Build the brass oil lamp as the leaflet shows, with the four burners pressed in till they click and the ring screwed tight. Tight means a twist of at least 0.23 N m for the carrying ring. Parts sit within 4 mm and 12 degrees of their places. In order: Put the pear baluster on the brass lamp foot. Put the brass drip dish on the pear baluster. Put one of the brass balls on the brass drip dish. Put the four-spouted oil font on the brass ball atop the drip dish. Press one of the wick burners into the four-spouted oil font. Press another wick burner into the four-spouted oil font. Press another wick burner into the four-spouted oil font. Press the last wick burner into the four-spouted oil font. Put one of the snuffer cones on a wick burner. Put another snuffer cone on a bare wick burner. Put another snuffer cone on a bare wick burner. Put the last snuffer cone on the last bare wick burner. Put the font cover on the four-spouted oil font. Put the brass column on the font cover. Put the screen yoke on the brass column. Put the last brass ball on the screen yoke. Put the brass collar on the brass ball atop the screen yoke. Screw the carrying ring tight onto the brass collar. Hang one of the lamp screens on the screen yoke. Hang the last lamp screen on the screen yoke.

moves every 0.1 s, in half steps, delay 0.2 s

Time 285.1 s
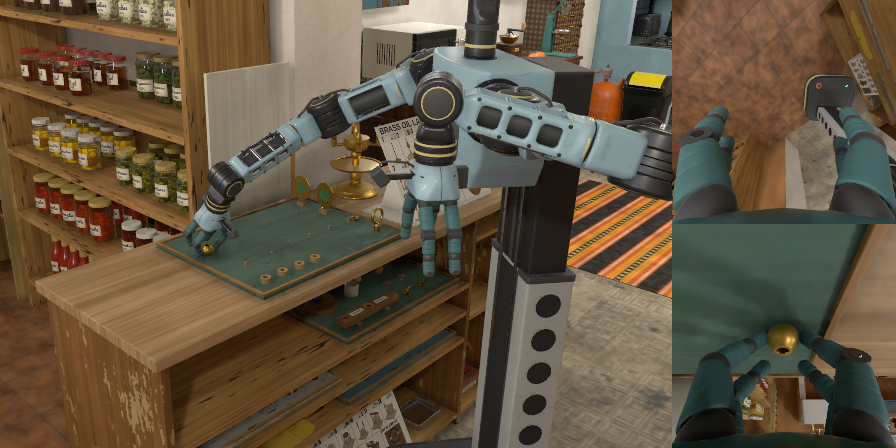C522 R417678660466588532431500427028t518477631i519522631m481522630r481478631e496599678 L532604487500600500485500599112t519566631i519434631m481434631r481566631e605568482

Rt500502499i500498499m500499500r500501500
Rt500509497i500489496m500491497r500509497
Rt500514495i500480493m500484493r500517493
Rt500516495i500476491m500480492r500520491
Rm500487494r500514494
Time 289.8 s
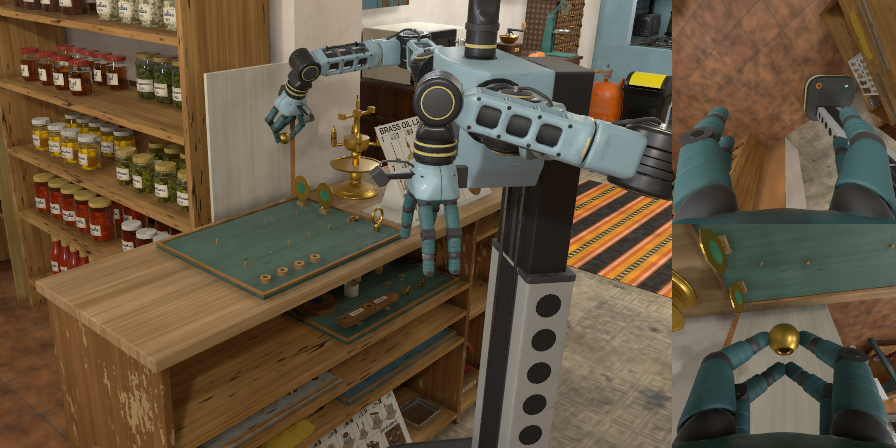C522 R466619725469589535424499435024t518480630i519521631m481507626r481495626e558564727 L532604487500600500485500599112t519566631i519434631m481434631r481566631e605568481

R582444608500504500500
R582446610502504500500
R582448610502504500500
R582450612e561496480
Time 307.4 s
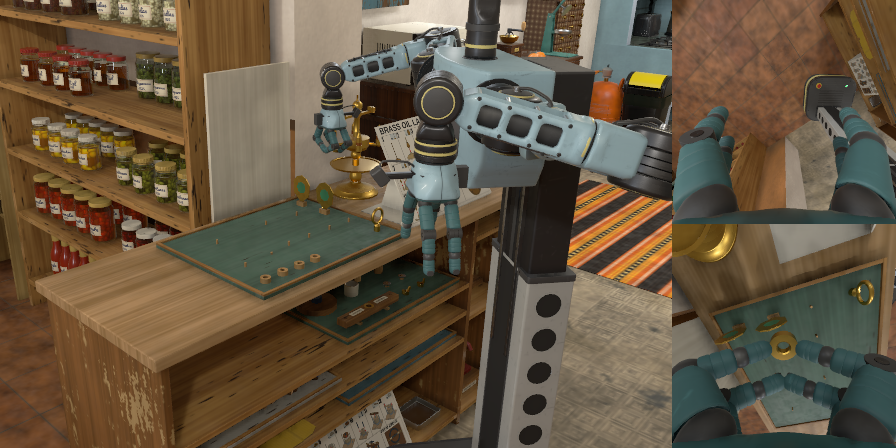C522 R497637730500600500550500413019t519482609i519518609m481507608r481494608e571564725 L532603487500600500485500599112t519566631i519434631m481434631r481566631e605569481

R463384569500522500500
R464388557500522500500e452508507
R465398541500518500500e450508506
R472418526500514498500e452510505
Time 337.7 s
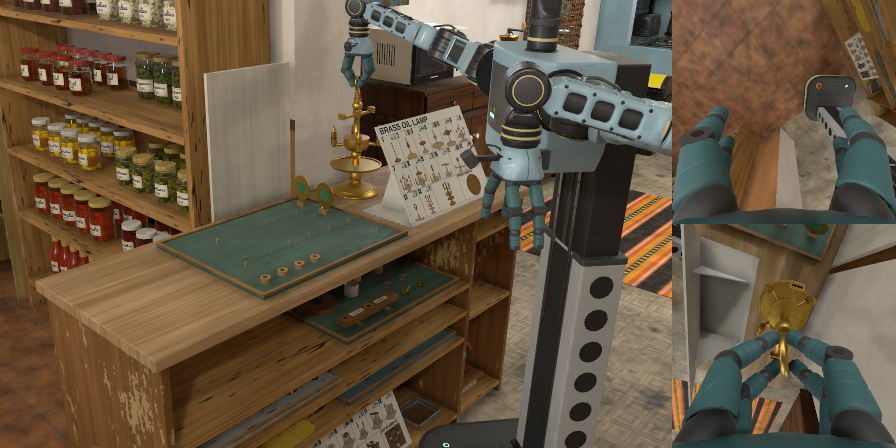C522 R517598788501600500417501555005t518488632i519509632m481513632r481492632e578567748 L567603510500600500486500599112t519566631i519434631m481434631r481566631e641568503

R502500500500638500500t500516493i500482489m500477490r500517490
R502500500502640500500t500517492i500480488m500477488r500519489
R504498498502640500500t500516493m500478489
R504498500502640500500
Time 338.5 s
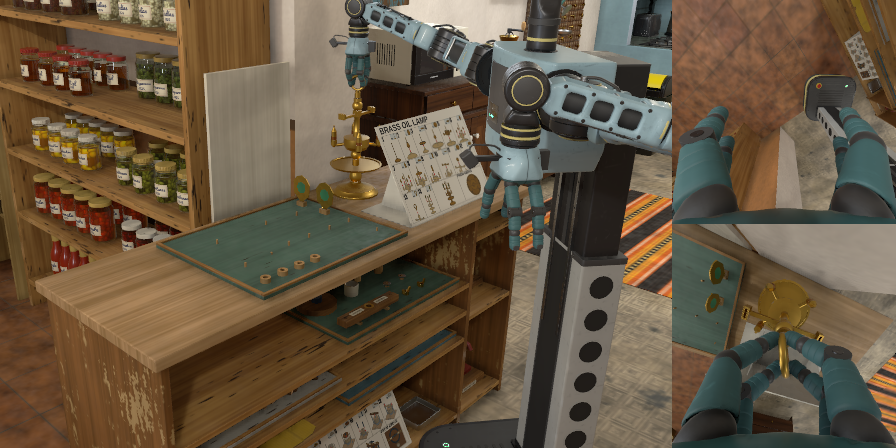C522 R517598788501600499544500590002t518490631i519507631m481511631r481494630e578567748 L567604510500600500486500599112t519566631i519434631m481434631r481566631e641568503

R504498498500642500500
R504498498500638500500
R504498498500622500500
R504498498500598500500
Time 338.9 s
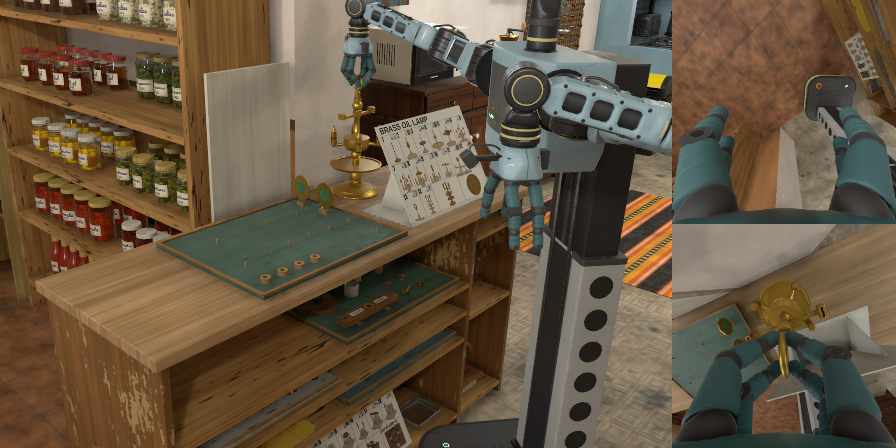C522 R517599788500600499594500533002t519490631i519507631m481511631r481494630e578567748 L567603510500600500486500599112t519566631i519434631m481434631r481566631e641568503

R504498498500562500500
hold
hold
hold
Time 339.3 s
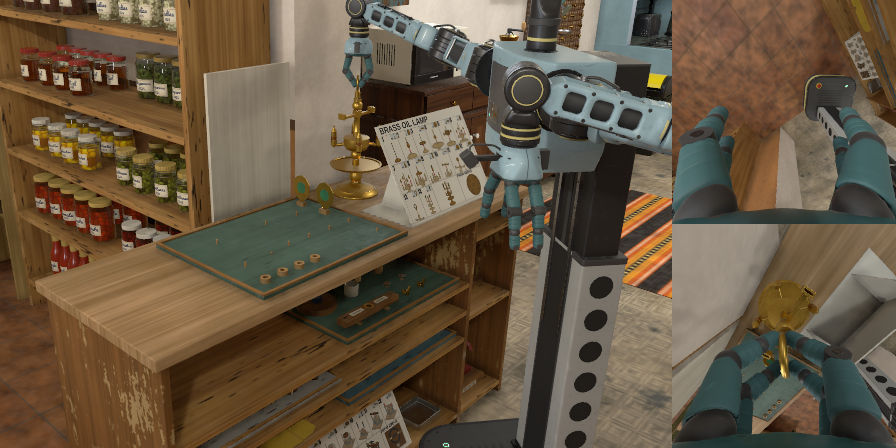C522 R517599788500600499598500481002t519490631i519507631m481511631r481494631e578567748 L567603510500600500486500599112t519566631i519434631m481434631r481566631e641568503

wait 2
R504498498500498500500t500507497i500489495m500489495r500510495
R504498498500494500500t500501500i500501500m500501500r500501500
R504498498500490500500t500498500i500502500m500502500r500498500
R504498498500486500500t500496500i500504500m500504500r500496500
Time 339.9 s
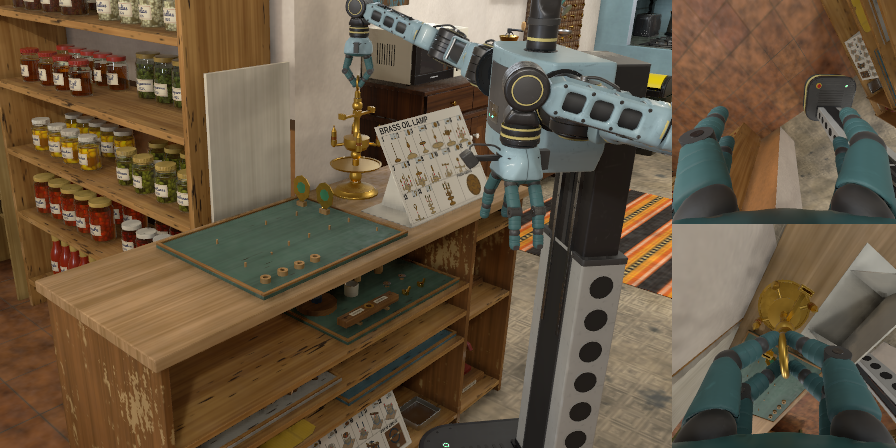C522 R517599788500600499598500480002t519489631i519508631m481511631r481493631e578567748 L567603510500600500486500599112t519566631i519434631m481434631r481566631e641568503

R504498498500480500500t500490500i500512500m500510500r500487500
R502498498500474500500t500481500i500522499m500517500r500476499
R502498498500466500500t500486500i500518500m500514500r500480499
R502498498500454502500i500510500r500489500
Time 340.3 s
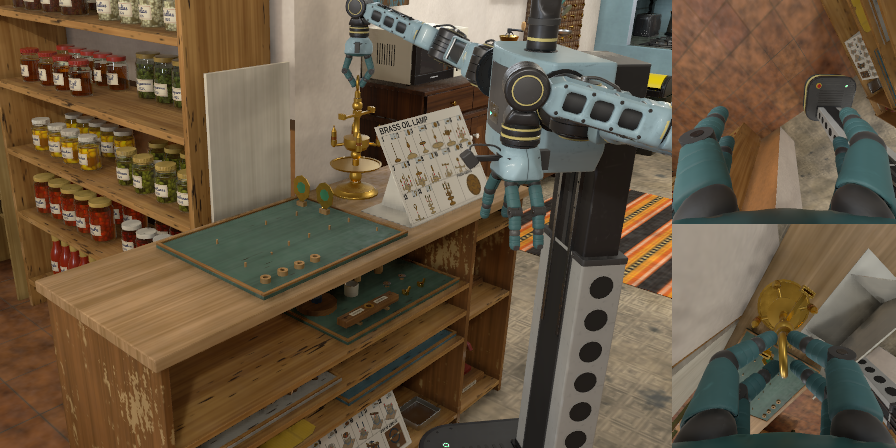C522 R517598788500600499599500488019t519481631i519516631m481519631r481484631e578567748 L567603510500600500486500599112t519566631i519434631m481434631r481566631e641568503

R502498498500424502500r500498500
R502498500500396502500
R502498500502374500500
R502500500502364500500
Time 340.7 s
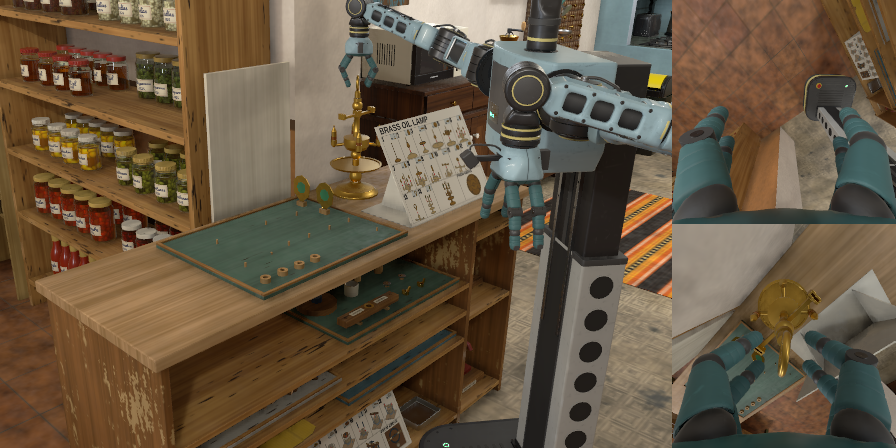C522 R517598788500600499599500511043t519470631i519529631m481530631r481469631e578567748 L567603510500600500486500599112t519566631i519434631m481434631r481566631e641568503

R502498498500360500500
R502500498500360500500
R502498500500360500500
R502498500500358500500
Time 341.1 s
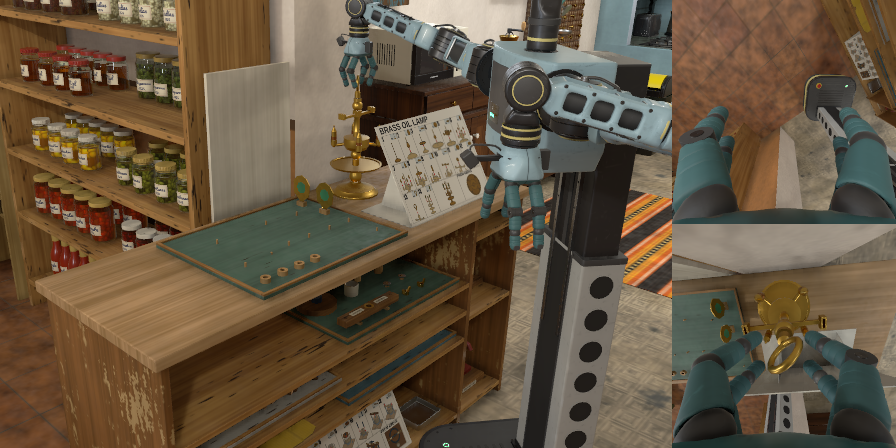C522 R517598788500600500567500574043t519470631i519530631m481530631r481470631e578567748 L567603510500600500486500599112t519566631i519434631m481434631r481566631e641568503

R504498500500358500500
R502498498500358500500
R502498498500360500500
R502498500500360500500
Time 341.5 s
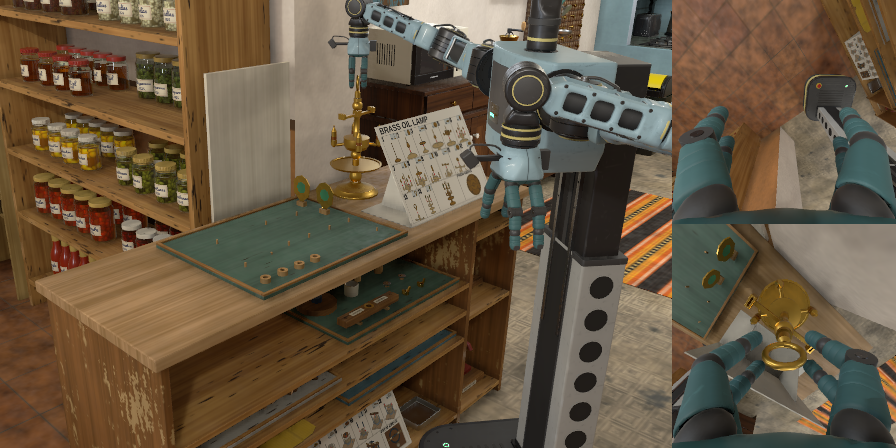C522 R517598788501600500485500599043t519470631i519530631m481530631r481470631e578566748 L567603510500600500486500599112t519566631i519434631m481434631r481566631e641568503

R502500500500360500500
R502500500500362500500
R504500498500378500500
R504498498500402500500
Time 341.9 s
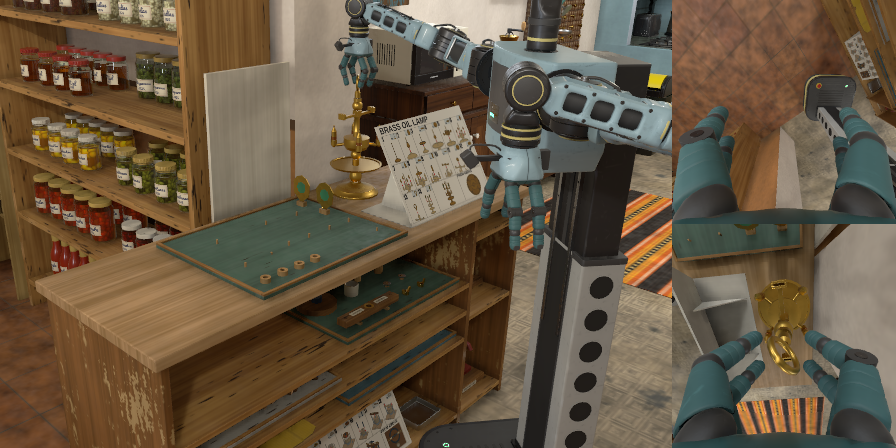C522 R517598788500600500426500568043t519470631i519530631m481530631r481470631e578566748 L567603510500600500486500599112t519566631i519434631m481434631r481566631e641568503

R502498500500438500500
R502498500500468500500
hold
hold
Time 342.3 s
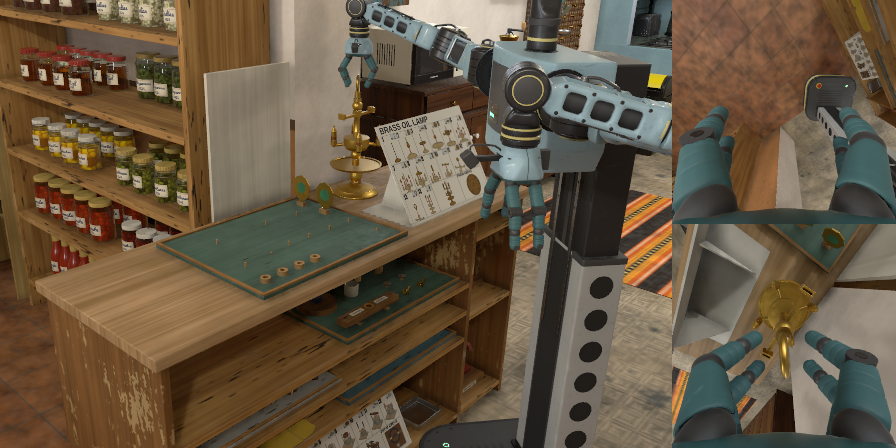C522 R517598788500600501401500513043t519470631i519530631m481530631r481470631e579566748 L567603510500600500486500599112t519566631i519434631m481434631r481566631e641568503

hold
hold
Rt500505500i500495500m500495500r500505500
R502498498500502500500
Rt500505500i500495500m500495500r500505500
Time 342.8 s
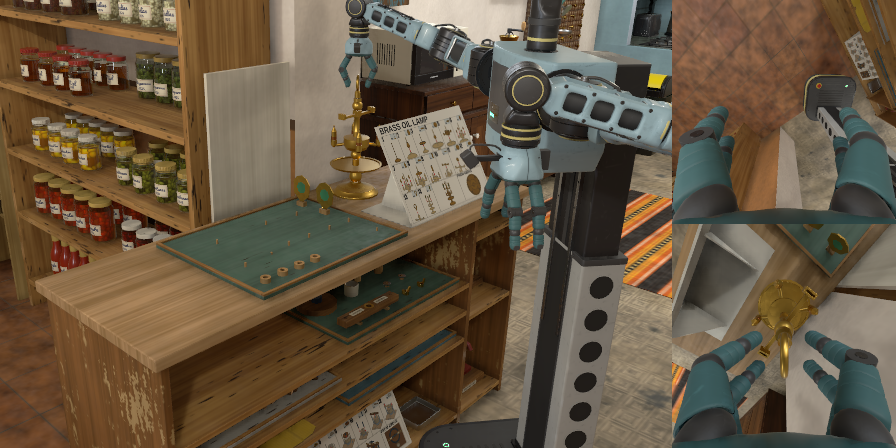C522 R517599788500600501400500510041t519471631i519529631m481529631r481471631e579566748 L567603510500600500486500599112t519566631i519434631m481434631r481566631e641568503

R502498498500504500500t500505500i500495500m500495500r500505500
Rt500505500i500495500m500495500r500505500
R502498500500504500500t500505500i500495500m500495500r500505500
Rt500505500i500495500m500495500r500505500
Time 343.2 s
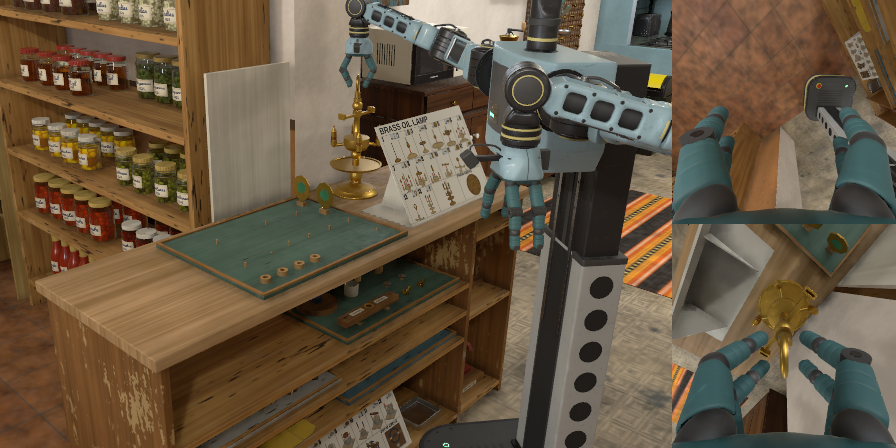C522 R517598788500600500401500511028t519478631i519522631m481523631r481477631e579566748 L567603510500600500486500599112t519566631i519434631m481434631r481566631e641568503

R502498500500504500500t500505500i500495500m500495500r500505500
R502498498500508500500t500505500i500495500m500495500r500505500
R502500498500514500500t500505500i500495500m500495500r500505500
R502500498500524500500t500505500i500495500m500495500r500505500
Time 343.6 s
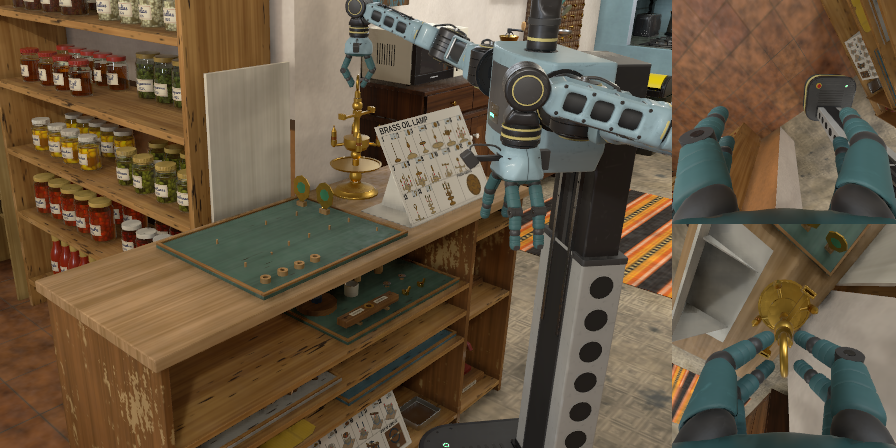C522 R517598788500600500401500513018t519483631i519517631m481518631r481482631e578566748 L567603510500600500486500599112t519566631i519434631m481434631r481566631e641568503

R504500500500538500500t500505500i500495500m500495500r500505500
R504500500500572500500t500501500i500495500m500495500r500505500
R502500500500604500500i500495500m500501500r500505500
R502500500500630500500i500495500m500501500r500505500
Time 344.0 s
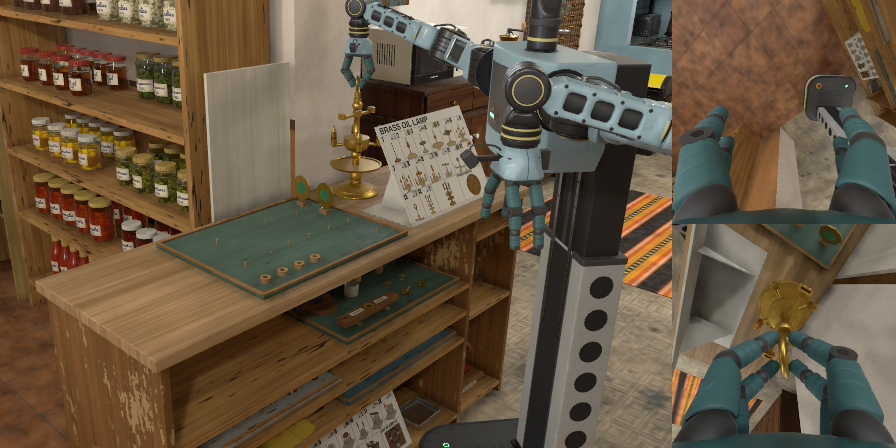C522 R517599788500600500404500528007t519488632i519512631m481513631r481488631e578566748 L567603510500600500486500599112t519566631i519434631m481434631r481566631e641568503

R502500500500640500500i500500499r500505500
R502500500500644500500t500502499i500498499m500497499r500501500
R502500500500644500500t500508497i500491496m500488496r500507496
R502498500500646500500t500513494i500482491m500480491r500515491
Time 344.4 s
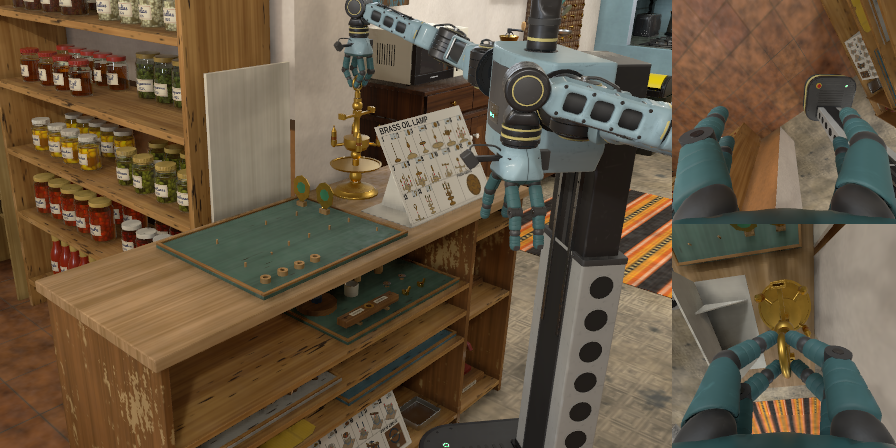C522 R517599788501600500452501588006t519487631i519509631m481515632r481493631e578566748 L567604510500600500486500599112t519566631i519434631m481434631r481566631e641568503

R502498500502646500500t500516493i500478488m500476488r500520488
R504498500502646500500t500515493m500478489
R504498498502646500500
R504498498500646500500
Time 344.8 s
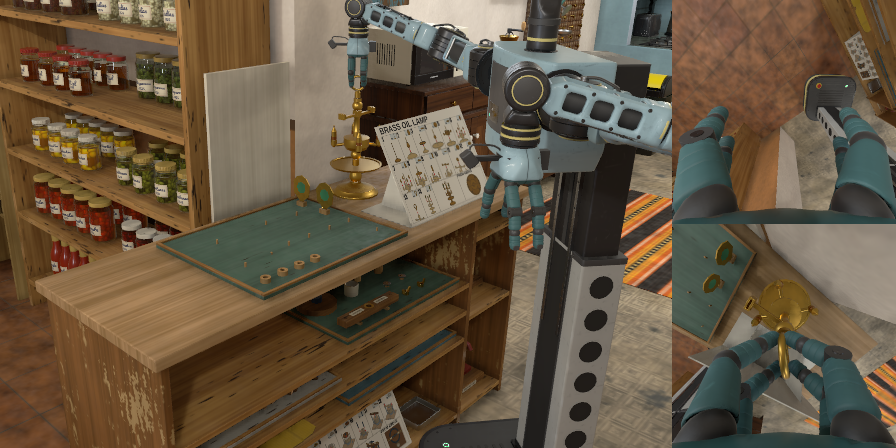C522 R517599788501600500530500595002t519489631i519507630m481512631r481494630e578566748 L567603510500600500486500599112t519566631i519434631m481434631r481566631e641568503

R504498498500644500500
R504496498500644500500
R504496498500642500500
R504496498500624500500
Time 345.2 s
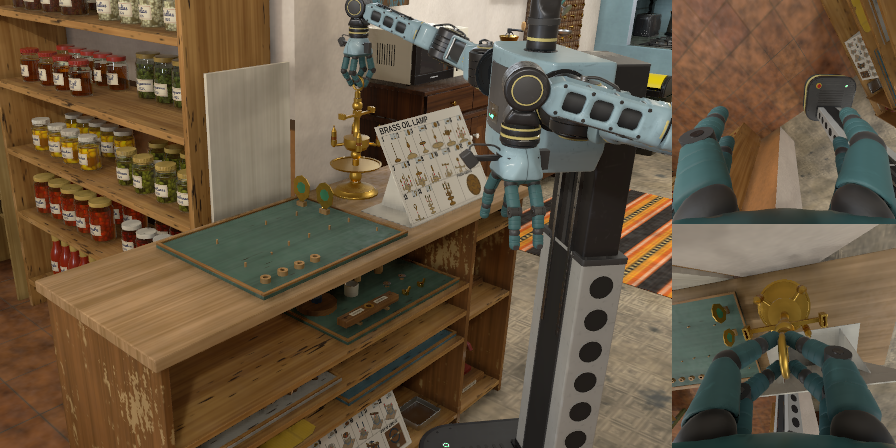C522 R517599788500600499590500545002t519489630i519507630m481512631r481494630e578566748 L567603510500600500486500599112t519566631i519434631m481434631r481566631e641568503

R504496498500600500500
R504496498500564500500
hold
hold
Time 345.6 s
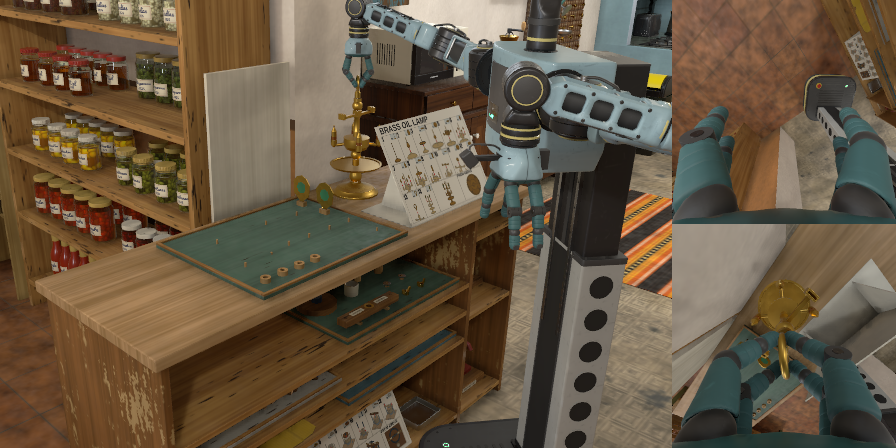C522 R517599788500600499599500490002t519489630i519507630m481512631r481494630e578566748 L567603510500600500486500599112t519566631i519434631m481434631r481566631e641568503

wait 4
R504496496
R506496494
hold
hold
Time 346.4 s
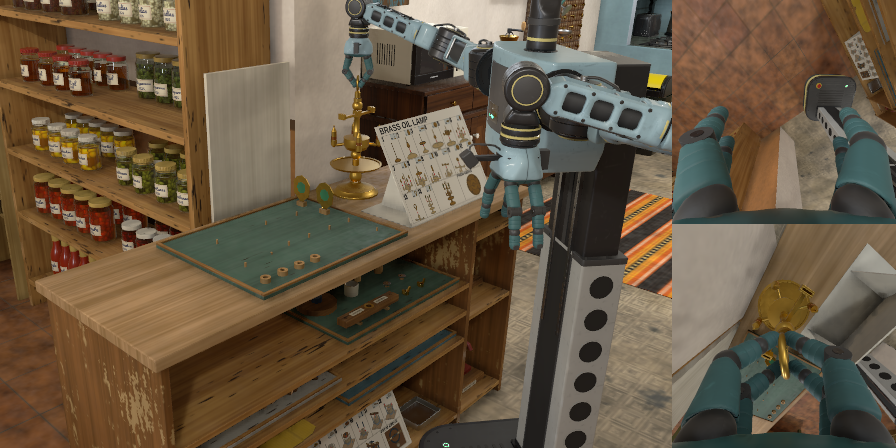C522 R517599788500600499598500481002t519489630i519507630m481512631r481494630e578566748 L567603510500600500486500599112t519566631i519434631m481434631r481566631e641568503

hold
R506494494500498500500t500511495i500484492m500483492r500515492
R506494494500494500500t500504499i500494498m500494498r500505498
R504494496500490500500t500499500i500501500m500501500r500499500
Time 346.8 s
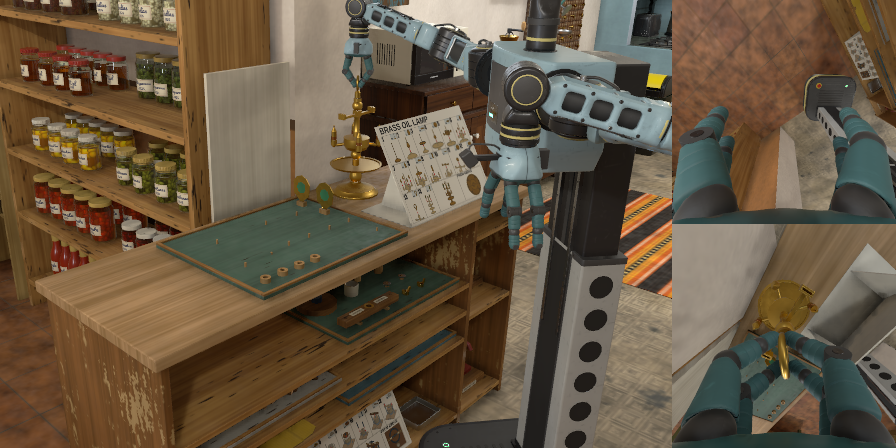C522 R517599788500600499598500481002t519489631i519507630m481512631r481494630e579566748 L567603510500600500486500599112t519566631i519434631m481434631r481566631e641568504

R504494496500486500500t500497500i500503500m500503500r500497500
R504494496500480500500t500495500i500505500m500506500r500496500
R504496496500474500500t500483500i500520499m500517500r500481499
R502498498500466500500i500520500r500476499
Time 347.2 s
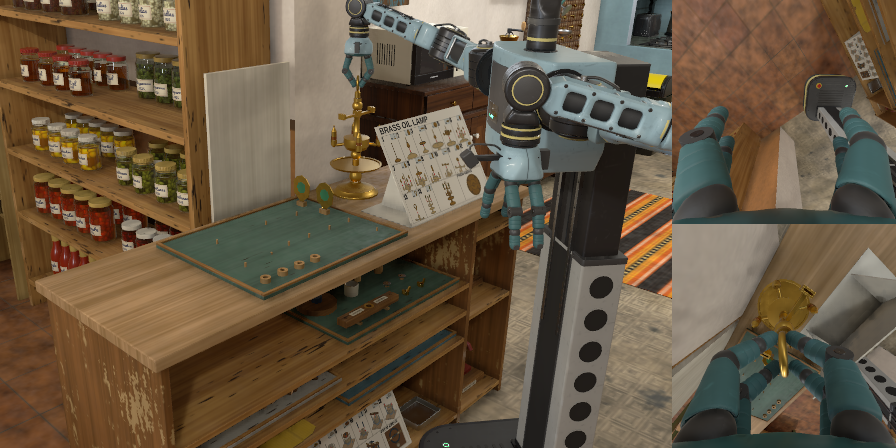C522 R517598788500600499599500488009t519485631i519510631m481515631r481489631e579566748 L567603510500600500486500599112t519566631i519434631m481434631r481566631e641568504

R502500500500454500500i500515500r500482500
R502500500500424500500r500493500
R502498500500394500500
R502498498500372500500r500501500
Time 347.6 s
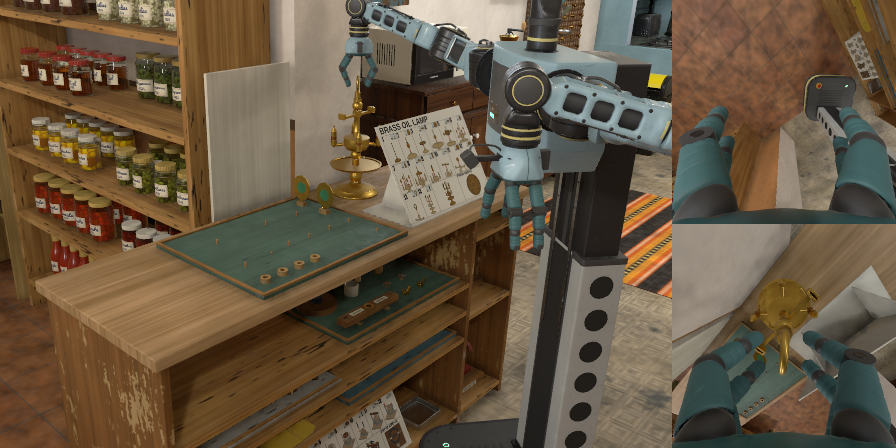C522 R517598788500600499599500512042t519470631i519529631m481529631r481469631e578566748 L567603510500600500486500599112t519566631i519434631m481434631r481566631e641568503

R502498498500362500500
R502498498500358502500
R502498500500356502500
R504498500500356500500
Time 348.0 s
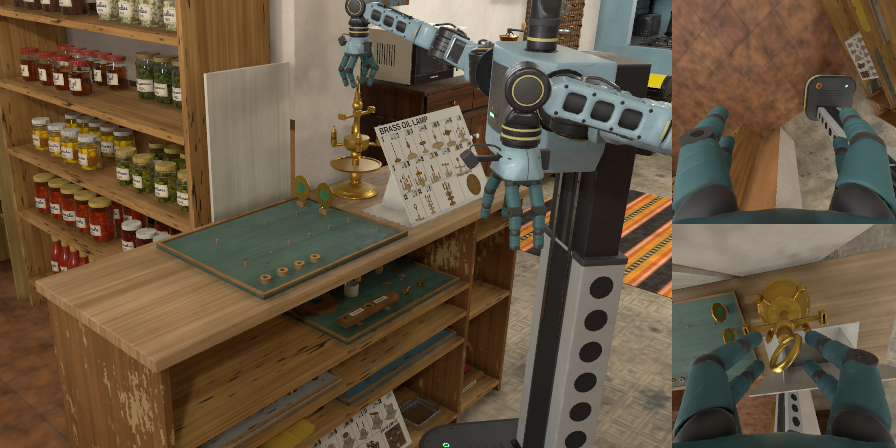C522 R517598787501600500573500568043t519470631i519530631m481530631r481469631e578566748 L567603510500600500486500599112t519566631i519434631m481434631r481566631e641568503

R504498500500356500500
R504498500500358500500
R502498500498358500500
R502498498500356500500
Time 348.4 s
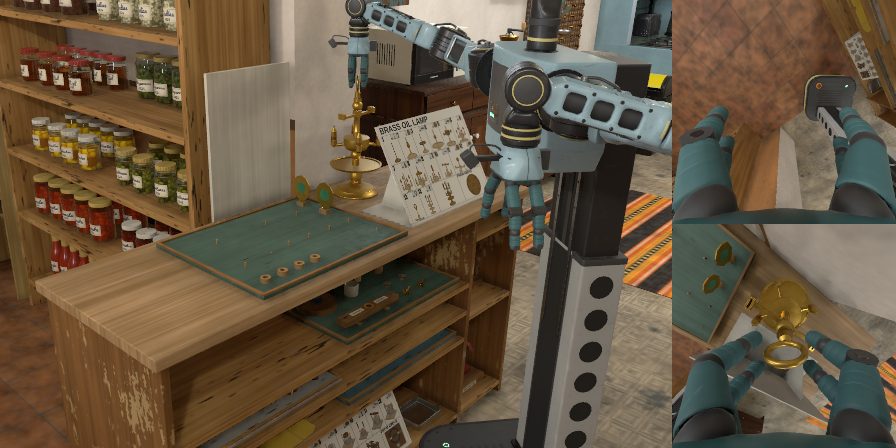C522 R517598788501600500502500600044t519470631i519530631m481530631r481470631e579566748 L567603510500600500486500599112t519566631i519434631m481434631r481566631e641568503

R502498498500356500500
R502500498500356500500
R502498500500360500500
R502498500500378500500
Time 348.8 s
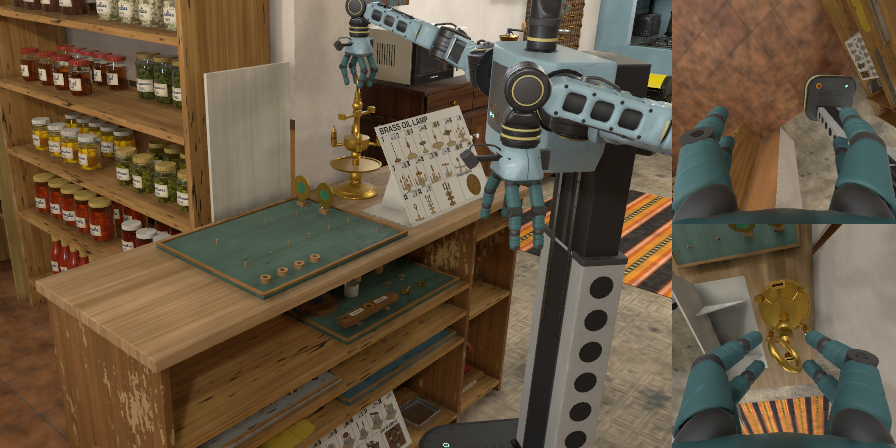C522 R517598788501600501423500564044t519470631i519530631m481530631r481470631e579566748 L567603510500600500486500599112t519566631i519434631m481434631r481566631e641568503

R502498500500402500500
R502500498500438500500
hold
R502498498500488500500
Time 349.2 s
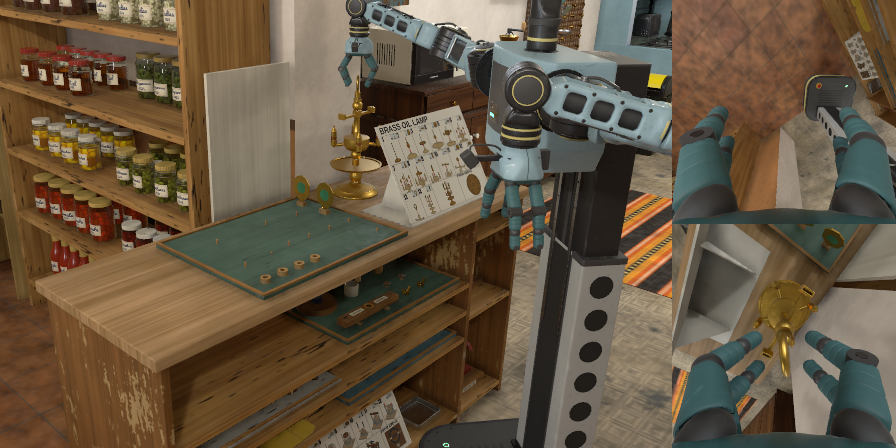C522 R517598788500600501401500514044t519470631i519530631m481530631r481470631e579566748 L567603510500600500486500599112t519566631i519434631m481434631r481566631e641568503

hold
hold
hold
Rt500505500i500495500m500495500r500505500
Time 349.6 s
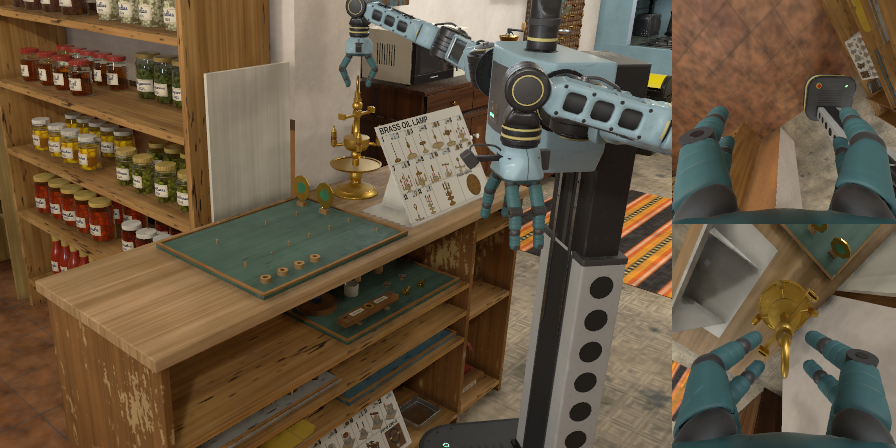C522 R517598788500600501400500505044t519470631i519530631m481530631r481470631e579566748 L567603510500600500486500599112t519566631i519434631m481434631r481566631e641568503

R502498500500502500500
Rt500505500i500495500m500495500
R502498500500504500500t500505500i500495500m500495500r500505500
Rt500505500i500495500m500495500r500505500
R502500498500504500500t500505500i500495500m500495500
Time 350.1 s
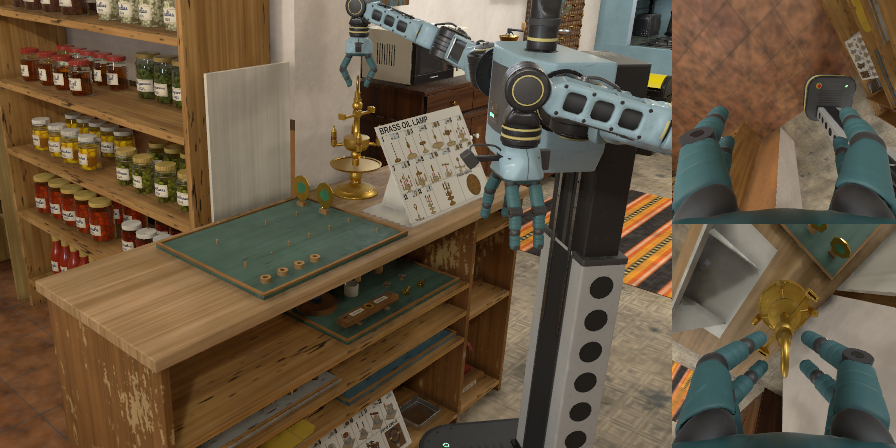C522 R517598788500600501400500506032t519476631i519524631m481525631r481475631e579566748 L567603510500600500486500599112t519566631i519434631m481434631r481566631e641568503

Rt500505500i500495500m500495500r500504500
R504500498500504500500t500505500i500495500m500495500r500504500
R504498500500508500500t500505500i500495500m500495500r500504500
R502498500500514500500t500505500i500495500m500495500r500504500
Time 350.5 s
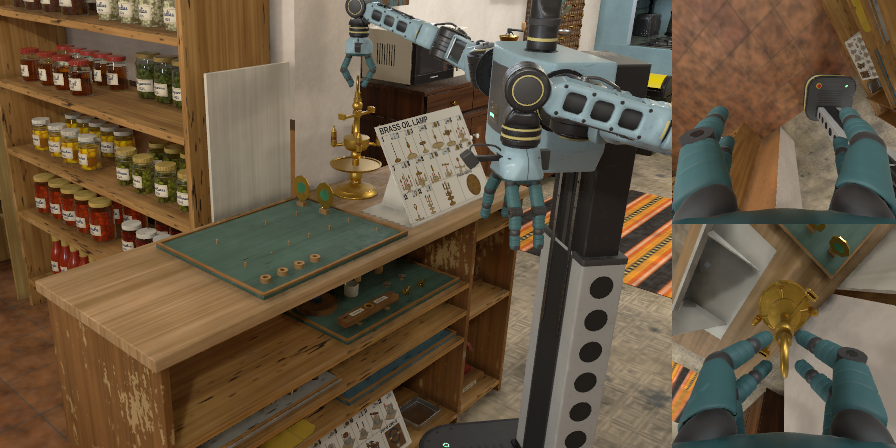C522 R517598788500600500400500507020t519483631i519518631m481519631r481480631e579566748 L567603510500600500486500599112t519566631i519434631m481434631r481566631e641568503

R502498500500524500500t500505500i500495500m500495500r500504500
R502500498500538500500t500505500i500495500m500495500r500504500
R502500498500572500500t500505500i500495500m500495500r500504500
R502500500500606500500t500500499i500495500m500499500r500504500
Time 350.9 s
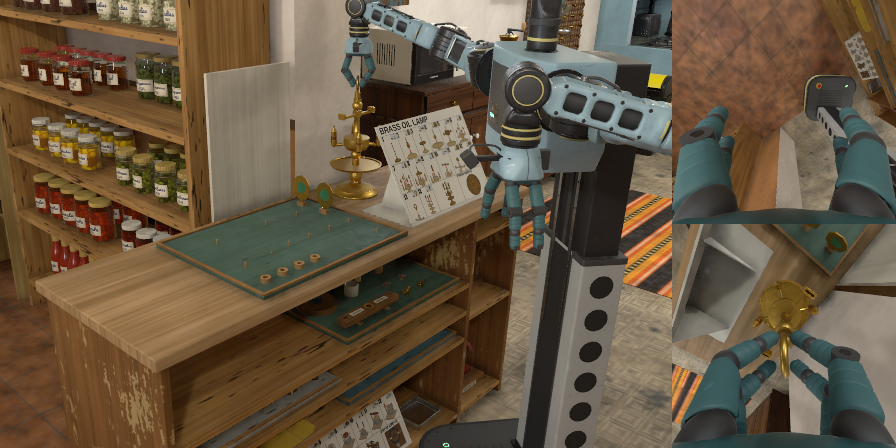C522 R517598788501600500402501519008t519488631i519513631m481513631r481484631e579566748 L567603510500600500486500599112t519566631i519434631m481434631r481566631e641568503

R502500500500632500500t500499500i500499500m500501500r500504500
R502500500500642500500r500504501
R504500500500646500500r500504500
R504498500500648500500i500501500r500505500
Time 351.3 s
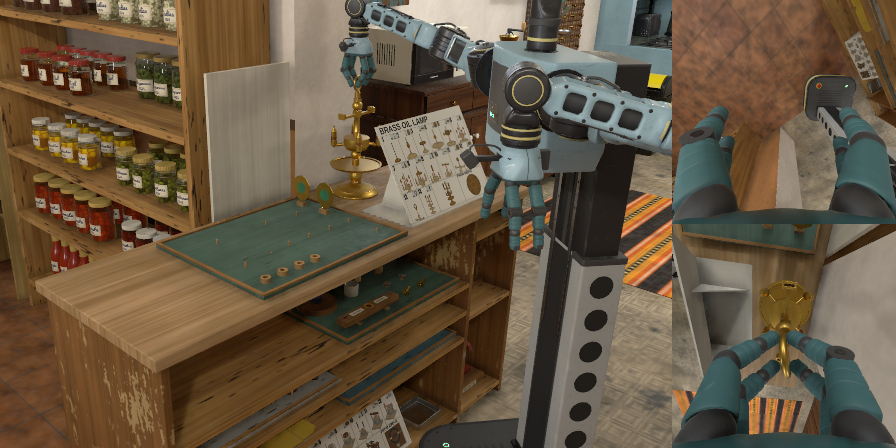C522 R517598788501600500425501566006t519488631i519510631m481514632r481488631e578566748 L567604510500600500486500599112t519566631i519434631m481434631r481566631e641568503

R504498500500648500500m500498499r500506500
R504498500500648500500t500504499i500495499m500494498r500503499
R504498498500648500500t500509496i500487494m500485494r500510494
R504498498500648500500t500514493i500480489m500477489r500517489
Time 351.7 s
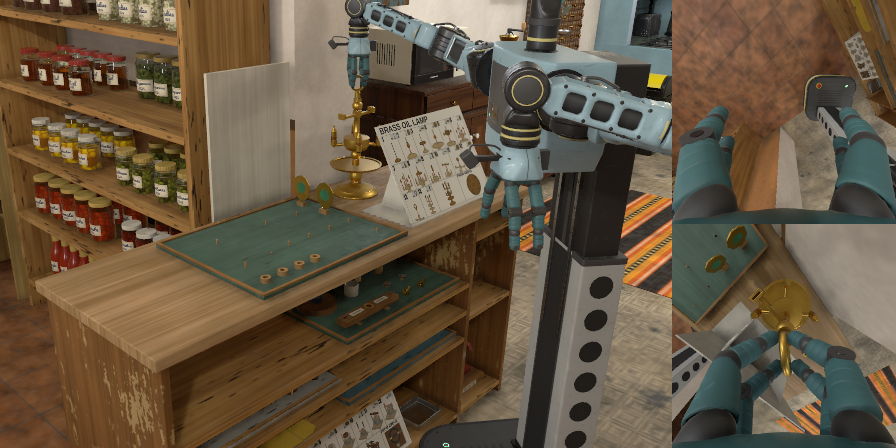C522 R517598788501600499507501600006t519488631i519510631m481515632r481494631e578566748 L567603510500600500486500599112t519566631i519434631m481434631r481566631e641568503

R504498498500648500500t500514493i500479488m500476488r500520488
R504496498500648500500i500480489r500519489
R504496498500648498500m500478489
R504496498500644498500
